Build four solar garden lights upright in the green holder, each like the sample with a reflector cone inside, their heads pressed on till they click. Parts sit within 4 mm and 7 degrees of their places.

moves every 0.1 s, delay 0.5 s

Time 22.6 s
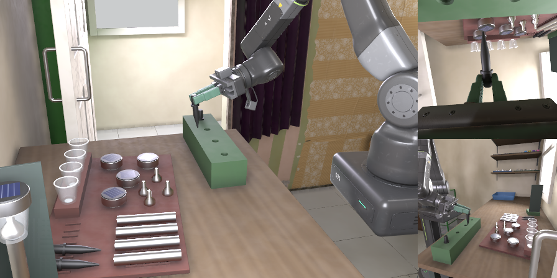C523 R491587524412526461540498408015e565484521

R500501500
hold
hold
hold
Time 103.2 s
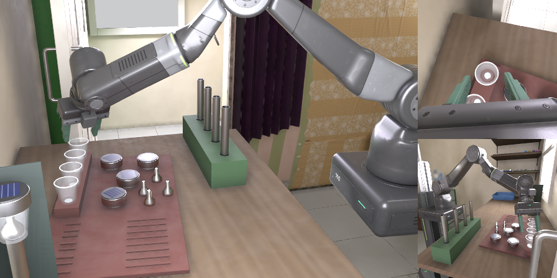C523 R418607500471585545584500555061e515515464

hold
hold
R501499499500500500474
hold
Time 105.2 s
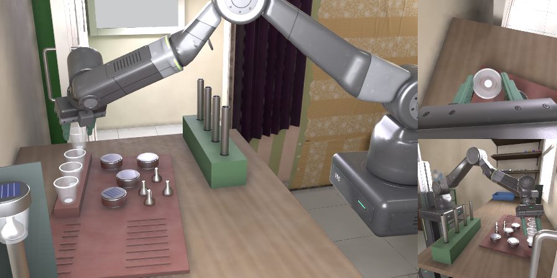C523 R416603505471585545584500554048e515514467

R543474528500506500500
R544476528500506499500
R545478529500506499500
R545480529500506500500
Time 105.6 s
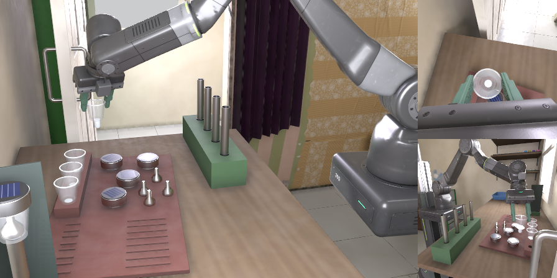C523 R430588515474585546587500549048e527497471

R546481529500506500500
R546482529500506499500
R546484529500506499500
R546485530500506500500
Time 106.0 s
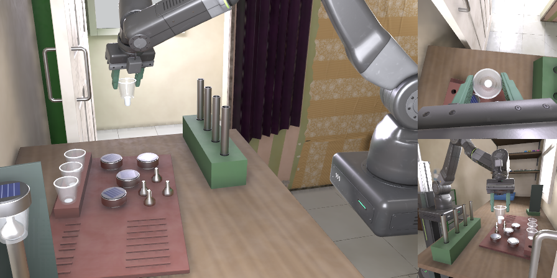C523 R449578527478585548591500541048e540485476

R546486530500505500500
R545488529500504500500
R539492524501503500500
R531496519501502499500
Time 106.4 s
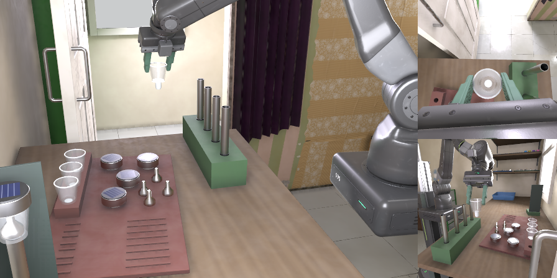C523 R469570540482585550594500533048e553475481

R519500511
R510502505500501500500
hold
R501500500
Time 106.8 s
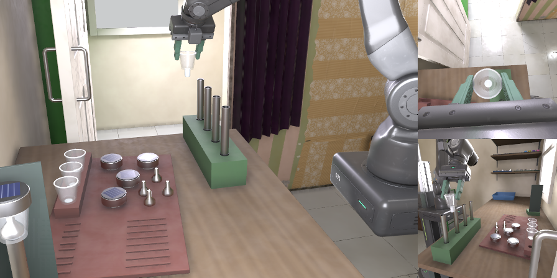C523 R488566552485585551596501528048e565470484

hold
hold
hold
hold
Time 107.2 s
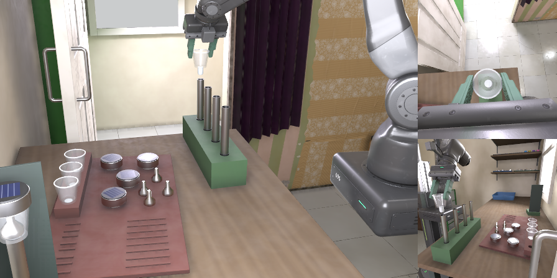C523 R493566555486585551596500526048e568469485

R501499498
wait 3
R502503499
R502507498
R501510498
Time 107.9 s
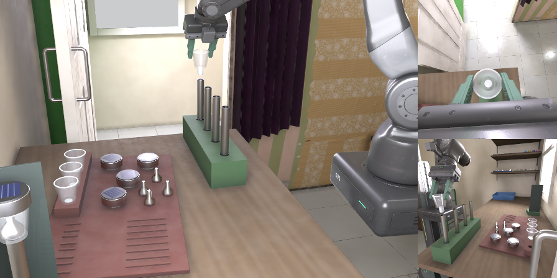C523 R493566555486585551596500526048e567469485

R501511499
R501511499
R501510499
R501508499
R501506500
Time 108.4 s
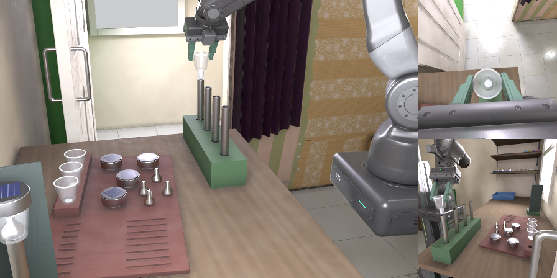C523 R493569555486585551596500526048e566469485

hold
hold
hold
R501499499500500500513
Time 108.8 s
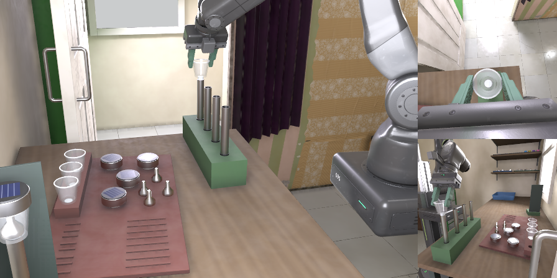C523 R493574555486585551596500526048e564471486

hold
hold
hold
hold
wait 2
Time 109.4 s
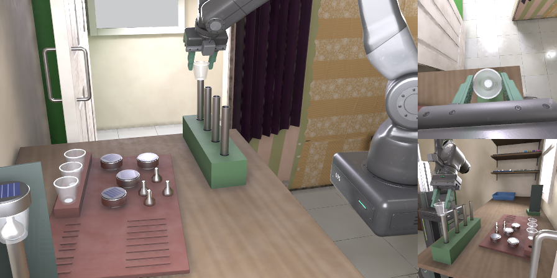C523 R493575555486585551596500526048e564471486

hold
R501497499
R501493499
R501485499
R500480498
R492480491500501500500
R482486482499503501500
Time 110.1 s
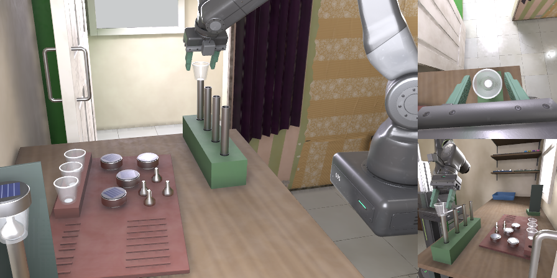C523 R493575555486585551596500526061e564471486

R473494473497508502500
R468501468494512502500
R467505467493515502500
R469508468493516503500
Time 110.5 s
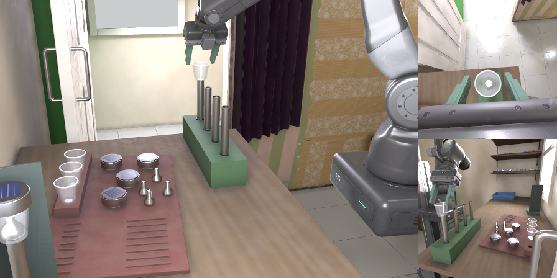C523 R492568554486585551597500526061e566469484

R471509469493517503500
R471509470493517503500
R470511470492517503500
R471512469492516503500
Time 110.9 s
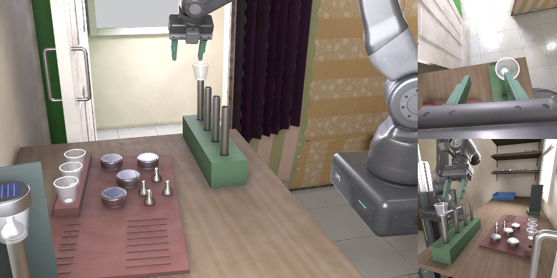C523 R480567543491588547599504513061e557473481

R471512470493516503500
R470513470493517504500
R470514470492517504500
R471515470492516503500
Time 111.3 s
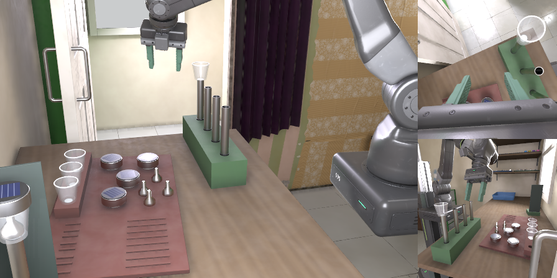C523 R466571530498592539599508487061e545481478

R472516470493516503500
R471517470493516503500
R471517471492517503500
R472519472492517503500
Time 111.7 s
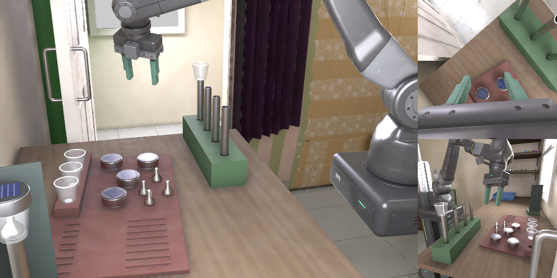C523 R453577517502596529592510461061e533490475

R473520472493516504500
R473522472493516504500
R473525473493516503500
R474529475494514503500
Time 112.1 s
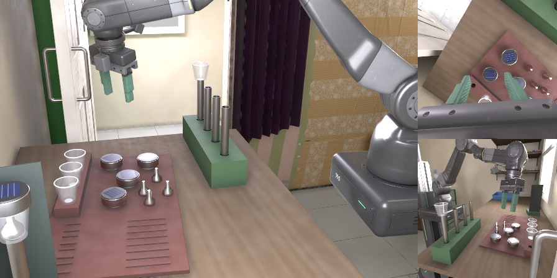C523 R440584504504598518579508439061e522503473

R480529480495509502500
R488526487497505502500
R495518494
R499509498
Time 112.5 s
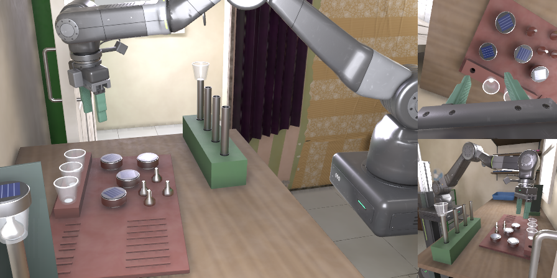C523 R429592494502600507563504423061e516513471

R501503499500500500500
R501500500
hold
hold
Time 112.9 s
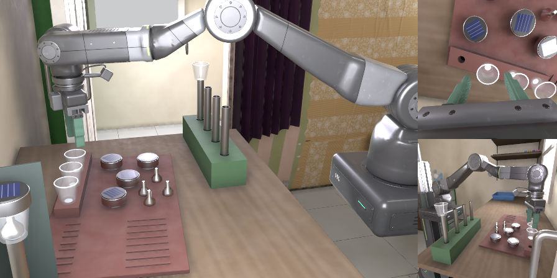C523 R419606485500600500550500413061e508527468

hold
hold
hold
hold
